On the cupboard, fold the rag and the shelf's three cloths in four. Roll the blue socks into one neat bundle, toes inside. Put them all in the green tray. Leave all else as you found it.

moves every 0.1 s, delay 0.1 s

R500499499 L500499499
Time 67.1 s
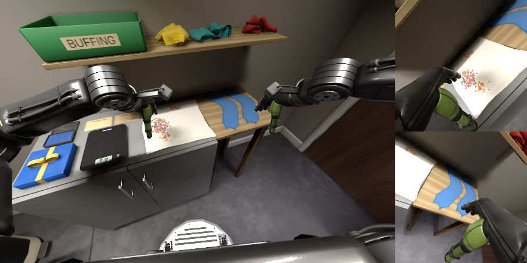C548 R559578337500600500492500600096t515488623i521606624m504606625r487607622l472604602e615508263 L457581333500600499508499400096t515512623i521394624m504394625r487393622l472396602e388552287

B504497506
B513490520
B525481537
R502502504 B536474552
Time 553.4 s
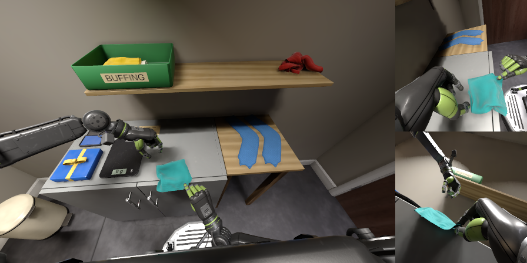C548 R489643301448531580483405526000t515540625i517554626m506545563r490543556l478542551e587624241 L455614323520595476416504446016t514475624i515431625m506457574r490460566l478461559e375558270

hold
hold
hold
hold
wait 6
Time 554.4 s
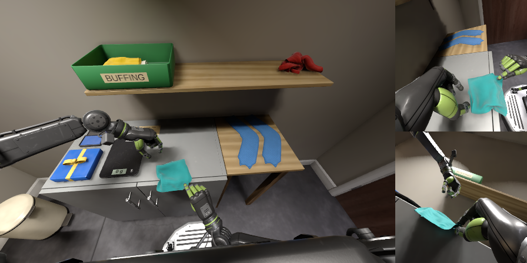C548 R489643301448531580483405526000t514540625i517554626m506545563r490543556l478542551e587624241 L455614323520595476416504446016t514475624i515431625m506457574r490460566l478461559e375558270

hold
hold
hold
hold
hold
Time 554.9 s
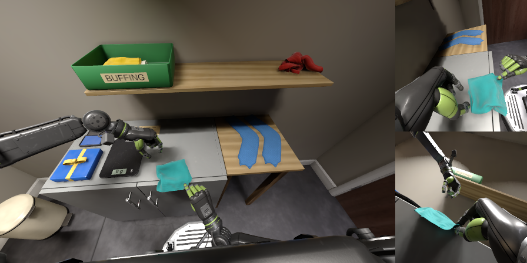C548 R489643301448531580483405526000t514540625i517554626m506545563r490543556l478542551e587624241 L455614323520595476416504446016t514475624i515431625m506457574r490460566l478461559e375558270

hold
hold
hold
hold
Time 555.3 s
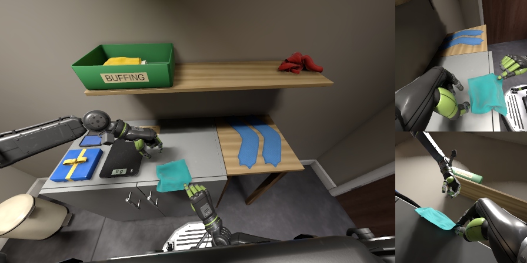C548 R489643301448531580483405526000t514540625i517554626m506545563r490543556l478542551e587624241 L455614323520595476416504446016t514475624i515431625m506457574r490460566l478461559e375558270

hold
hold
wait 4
R501498501500501500500 L500498500499499499500
R501495503499501500500
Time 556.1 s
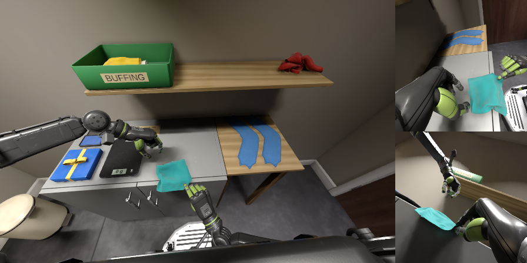C548 R489643301448531580483405526000t513540625i517554626m506545563r490543556l478542551e587624241 L455614323520595476416504446016t514475624i515431625m506457574r490460566l478461559e375558270

R501492506498501499500 L498497500498497498500
R502489509497502497500 L497495500497495497500
R503486512495502497500e502498491 L495494501496494496500
R503484513494502497500e501499490 L495493501495493496500
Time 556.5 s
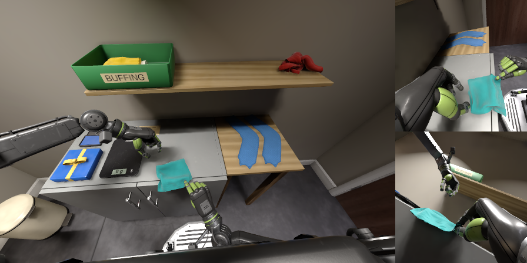C548 R489640304451535580482406530000t513540625i517554626m506545563r490543556l478542551e588624240 L454613323524594474419505442016t514475624i515431625m506457574r490460566l478461559e374558268

R503481514494503496500e499500491 L494492501494492495500
R503480515494503496500 L494492501494491494500
R503479516493503496500 L494492501494491494500
R503479515493503496500 L493492502494491494500
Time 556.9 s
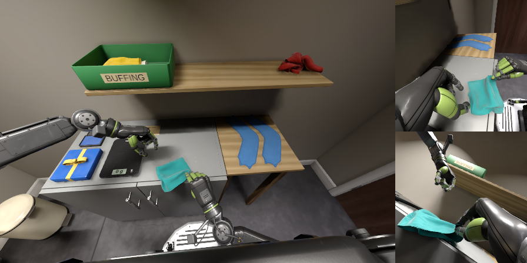C548 R490633311456545578478411540000t513540625i517554626m506545563r490543556l478542551e587624236 L452610324534589470427505432016t514475624i515431625m506457574r490460566l478461559e372558265

R503478514494503496500 L494493501494491494500
R504478514494504497500 L494493501493490494500
R504478513493504497500 L495493501494490494500
R504479513492503497500 L496493501495491494500
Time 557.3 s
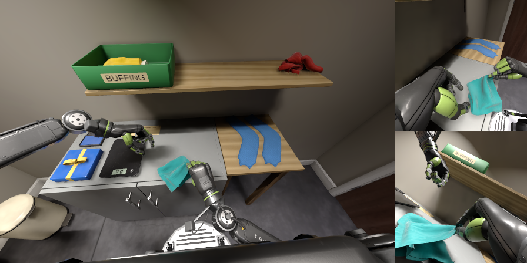C548 R491625317463556574475417550000t513541625i517553626m506545563r490543556l478542551e583625233 L449607324547582467438504422016t514475624i515431625m506457574r490460566l478461559e371558261

R504479513491503497500 L498494500496492494500
R504478514491503497500 L499496499496493494500
R504477514490503496500 L499497499497493494500
R504477513489503496500 L500497499497493494500
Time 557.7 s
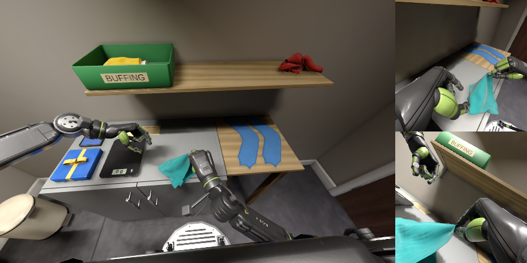C548 R493617322468566569474425560000t512541625i517553626m506545563r490543556l478542551e580627244 L448604325557576468448504415016t514475624i515431625m506457574r490460566l478461559e369558257

R504476513489504497500e481499538 L502497499497494495500
R505475513489504497500e477498539 L503497499498494494500
R505474512489503497500e473496538 L503498499498493494500
R505474511490503497500e472493538 L503498498498493494500
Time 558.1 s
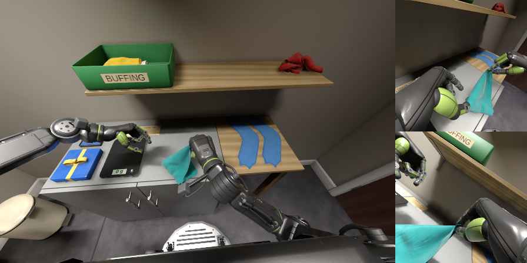C548 R495606329476579557474439575000t512541625i517553626m506545563r490543556l478542551e572627260 L448603325568568472458504409016t514475624i515431625m506457574r490460566l478461559e368559253

R505474509491504497500e476487542 L504497498498493493500
R505475507491504497500e482481545 L505497498498493493500
R505475506492503498500e486477543 L505498498498492493500
R505475504493503499500e489476539 L505498498498492493500
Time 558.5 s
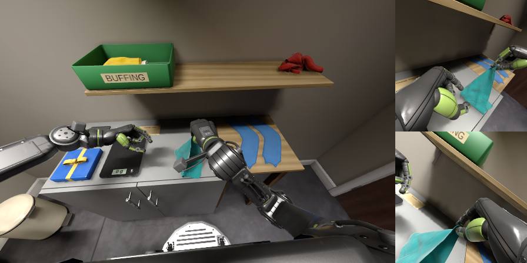C548 R497595332482587545476452584000t512541625i517553626m506545563r490543556l478542551e563621278 L450602324577559477469505405016t514475624i515431625m506457574r490460566l478461559e368559250

R506473502494503499500e490473537 L506498498498493493500
R506473500495503499500e492472534 L507497498499494493500
R505476500496502499500e498469532 L506498498499494494500
R504479500497502499500e522450540 L504499498499495495500
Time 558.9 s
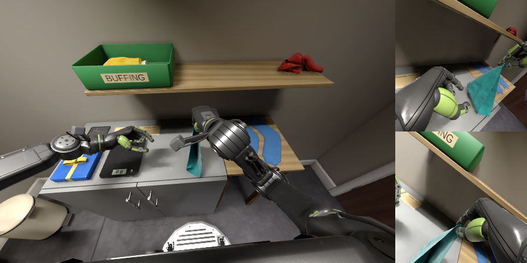C548 R499584333485591538479460589000t512541625i517553626m506545563r490543556l478542551e559610294 L453601324585550485480505402016t514475624i515431625m506457574r490460566l478461559e367561247

R505480500497502499500e537435542 L504498499499496495500
R507476500496503500500e534427535 L506498499499495495500
R508470500495503500500e524428526 L507498498498494494500e501508494
R508466500495503499500e517434517 L507498497499494494500e500509494
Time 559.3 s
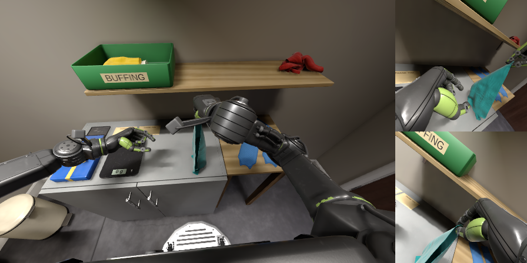C548 R501575333488593534482464592000t512541625i517553626m506545563r490543556l478542551e570584311 L454601324590543491488504401016t514475624i515431625m506457574r490460566l478461559e367562246

R507466500495503499500e511444510 L506499498499494494500e501510495
R507466500495503500500e509453505 L506498498499494494500
R507467501496503500500e507458501 L506499498499495494500
R507469501497503499500e505463500 L507498499499495495500
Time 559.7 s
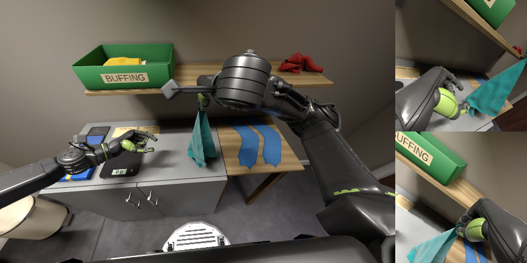C548 R504560334490596528486471595000t512541625i517553626m506545563r490543556l478542551e576558316 L457600324594535498497503400016t514475624i515431625m506457574r490460566l478461559e367566243

R507471500497503499500e504466498 L506498499499496496500
R506473500497502500500e503470496 L505499498499496496500
R505475500497502500500e503475496 L505499498499496496500
R505479499e503477495 L504498498500497497500
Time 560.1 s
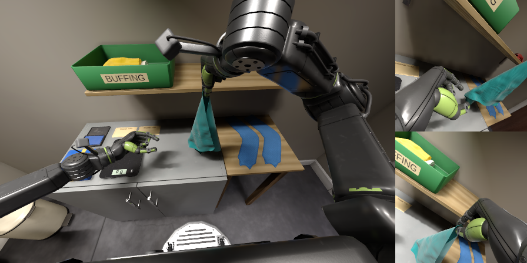C548 R506548334492597523490476597000t512541625i517553626m506545563r490543556l478542551e578543315 L459600324596528504504501400016t514475624i515431625m506457574r490460566l478461559e368571241

R505483500499501500500e505479494 L503498499500498498500
R504488500499501500500e504482494 L503499499500499498500
R503492500e503487495 L502499499500499499500
R502495499e502493497
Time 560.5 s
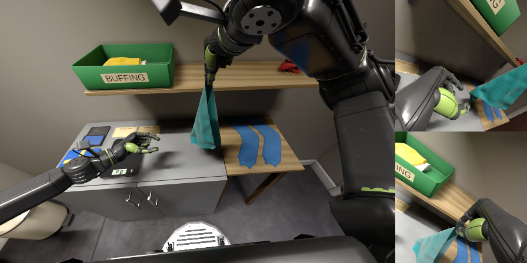C548 R507540334493598521492479597000t512541625i517553626m506545563r490543556l478542551e580534313 L460599324597524507508500400016t514475624i515431625m506457574r490460566l478461559e369574240

R501498499500500500500
hold
hold
hold
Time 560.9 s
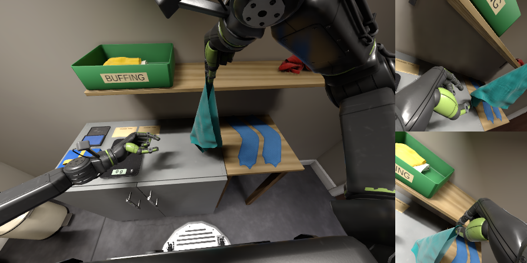C548 R507539334493598521492479597000t512541625i517553626m506545563r490543556l478542551e580532312 L460599324597524508508500400016t514475624i515431625m506457574r490460566l478461559e368574240

L502499499
hold
hold
hold
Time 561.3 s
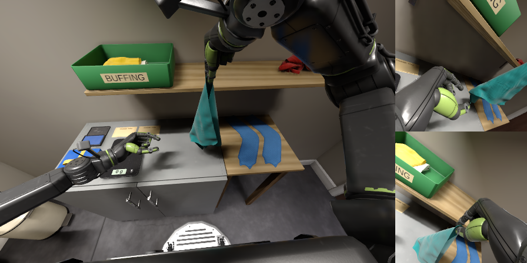C548 R507539334493598521492479597000t512541625i517553626m506545563r490543556l478542551e580532312 L460599324597524508508500400016t514475624i515431625m506457574r490460566l478461559e369574240

hold
hold
R502499498
hold
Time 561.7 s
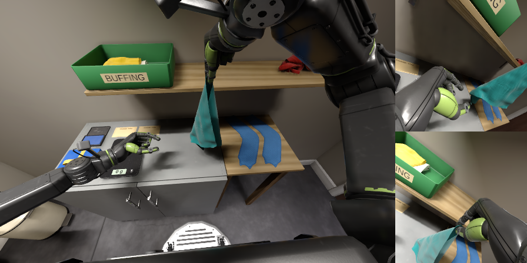C548 R507539334493598521492479597000t512541625i517553626m506545563r490543556l478542551e580532312 L460599324597524508508500400016t514475624i515431625m506457574r490460566l478461559e369574240

hold
R502499499
hold
hold
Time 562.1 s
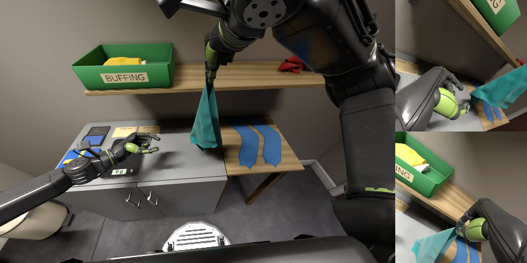C548 R508539334493598521492479597000t512541625i517553626m506545563r490543556l478542551e580532312 L460599324597524508508500400016t514475624i515431625m506457574r490460566l478461559e368574240

hold
hold
hold
hold
hold
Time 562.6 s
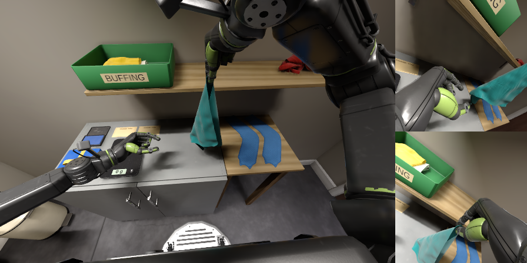C548 R508539334493598521492479597000t512541625i517553626m506545563r490543556l478542551e580532312 L460599324597524508508500400016t514475624i515431625m506457574r490460566l478461559e369574240

hold
hold
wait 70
R502499498500501499500
R503499498499502498500e501491497 L502499499
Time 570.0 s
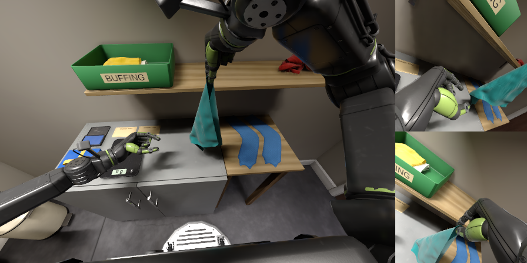C548 R508539334493598521492479597000t512541625i517553626m506545563r490543556l478542551e580532312 L460599324597524508508500400016t514475624i515431625m506457574r490460566l478461559e368574240

R504499498498503497500e501488496 L503499499
R505499498498504496500e500487496 L505499499500499499500
R506500498498505494500e498484495 L506500498
R508501498497506492500e496481494 L506500498
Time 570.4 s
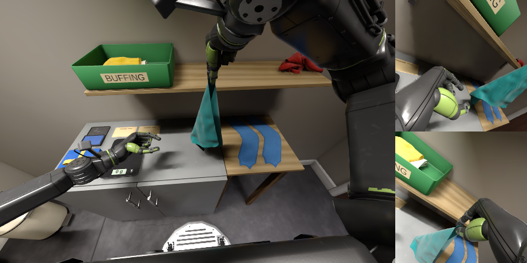C548 R509539334498598519495481598000t512541625i517553626m506545563r490543556l478542551e580527311 L461599324597524508508500400016t514475624i515431625m506457574r490460566l478461559e369575240

R509501497496507491500e496479493 L507500498
R509501497496508490500e495475491 L508500498501499499500
R510501497496508489500e494472488 L509500498
R512501497495509488500e493471485 L509500498500499499500
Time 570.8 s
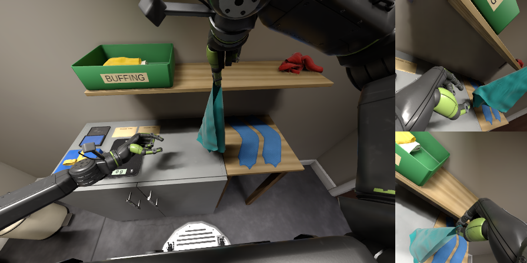C548 R513540333514598513504487599000t512541625i517553626m506545563r490543556l478542551e579518307 L464600324597523509509500400016t514475624i515431625m506457574r490460566l478461559e370577241

R512501497495510488500e490471485 L510500498e501501507
R512502497495510487500e487472484 L511500498500499499500e501500508
R513502497495510487500e485473484 L511499498500498499500e502501508
R513502497495511487500e483475484 L511501498
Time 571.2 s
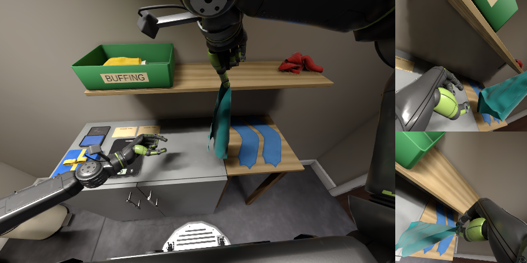C548 R517541331530595503515492599000t512541625i517553626m506545563r490543556l478542551e574505301 L467600323597522510511500401016t514475624i515431625m506457574r490460566l478461559e370579243

R513501497495511487500e480477485 L511500498500499500500
R513502497494510486500e479480486 L511500497500499499500
R513503497494510487500e477483487 L510500497
R513503497495510487500e476485487 L510501498501499500500
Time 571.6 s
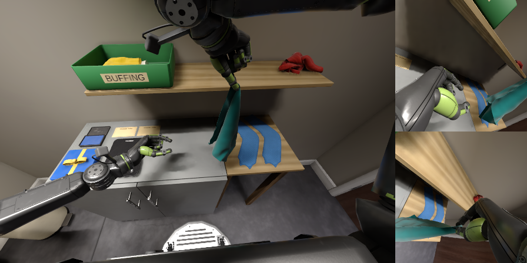C548 R524542330551585487531496595000t512541625i517553626m506545563r490543556l478542551e566495294 L472601323597520513513500401016t514475624i515431625m506457574r490460566l478461559e372580246

R513502497496510487500e476488489 L510500499501498499500
R513502497496510488500e476490490 L510500498
R512502498495509489500e477493492 L509500498
R511501498496508490500e478495493 L509500498500499500500
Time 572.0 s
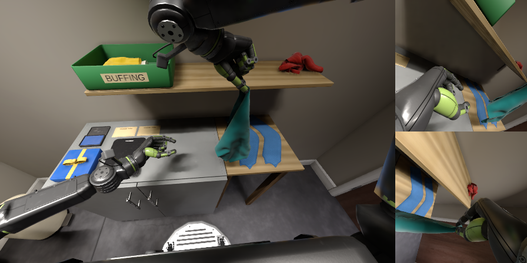C548 R530543328563573472545496589000t512541625i517553626m506545563r490543556l478542551e556489289 L476601322597518515515500401016t514475624i515431625m506457574r490460566l478461559e373583248

R510502498497507491500e480497494 L508500498500499499500
R509502497497506492500e482498495 L507499498
R508501497497505493500e485499497 L506499498
R506500498498504495500e488500498 L505499499500499500500
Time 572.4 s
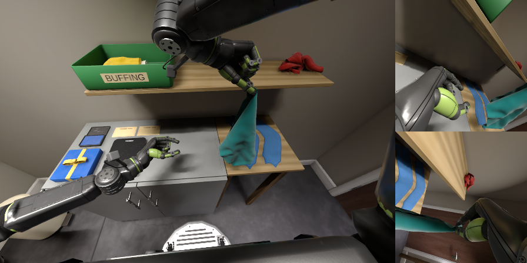C548 R533544327568562461553494584000t512541625i517553626m506545563r490543556l478542551e547488286 L479602322597517516516500401016t514475624i515431625m506457574r490460566l478461559e375585250

R505500499499503497500e491500499
R504500499499502498500e494501499 L503499499
Re496501500
hold
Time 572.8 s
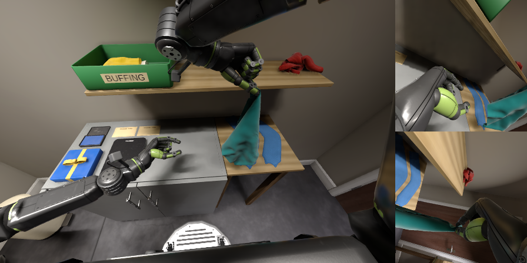C548 R536544327570556455558493581000t512541625i517553626m506545563r490543556l478542551e543488285 L480602322597517517517500401016t514475624i515431625m506457574r490460566l478461559e375586251

hold
hold
hold
hold
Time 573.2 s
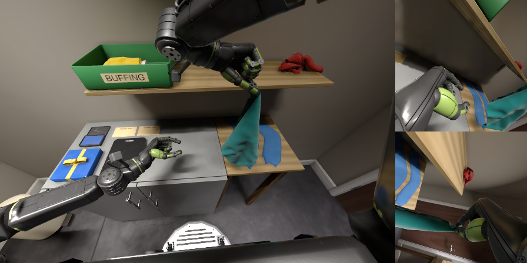C548 R536544327570556455558493581000t512541625i517553626m506545563r490543556l478542551e543488285 L480602322597517517517500401016t514475624i515431625m506457574r490460566l478461559e375586251

hold
hold
hold
hold
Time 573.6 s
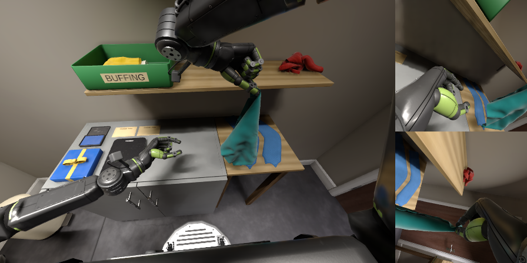C548 R536544327570556455558493581000t512541625i517553626m506545563r490543556l478542551e543488285 L480602322597517517517500401016t514475624i515431625m506457574r490460566l478461559e375586251

hold
hold
hold
hold
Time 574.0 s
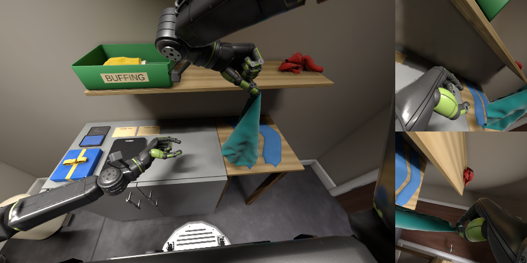C548 R536544327570556455558493581000t512541625i517553626m506545563r490543556l478542551e543488285 L480602322597517517517500401016t514475624i515431625m506457574r490460566l478461559e375586251

L502499500500501500500
L503499500
R501499499501500501500 L506499501500503499500
R500499498502500502500 L508499502500504499500
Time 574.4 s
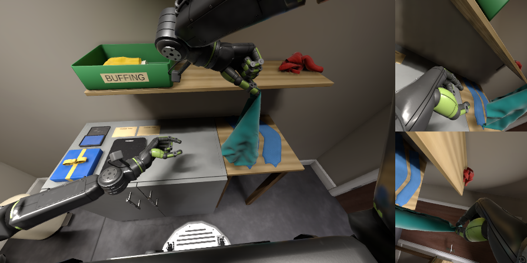C548 R536544327570556455558493581000t512541625i517553626m506545563r490543556l478542551e543488285 L481602322597517515515500401016t514475624i515431625m506457574r490460566l478461559e375586252

R500499498503500503500 L509499503501505499500
R500499499503500504500 L510500504501506499500e504499512
R500499499503500504500 L512499504500506499500e504498515
R500499499503501504500 L513499504500507500500
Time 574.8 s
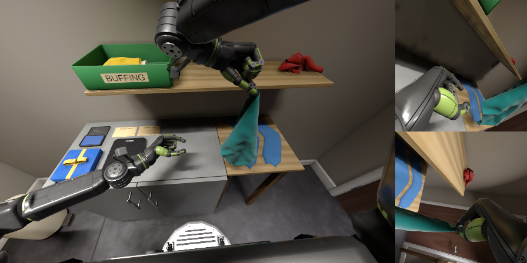C548 R535544327567561458558492581000t512541625i517553626m506545563r490543556l478542551e544487284 L485602324599515507507500400016t514475624i515431625m506457574r490460566l478461559e377587256

R500499498503501504500 L513500504500507499500
R499498498503500504500 L513499505500507499500
R499498498503500505500 L513499505500507499500
R500498499503500505500 L513499505500507499500
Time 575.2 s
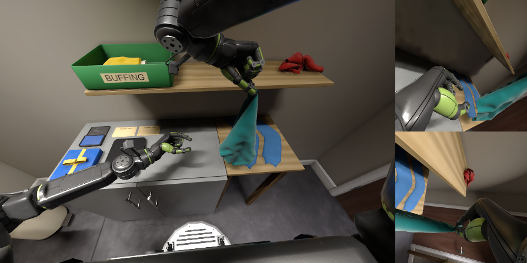C548 R534544326563567460559492580000t512541625i517553626m506545563r490543556l478542551e546486283 L490602326599513496496500400016t514475624i515431625m506457574r490460566l478461559e380588261

R500499499503500504500 L512500504500507499500
R500499498502500503500 L511500504500506499500
R500499498502501503500 L510499503500505499500
R500499499502501503500 L508499502500504499500e508507505
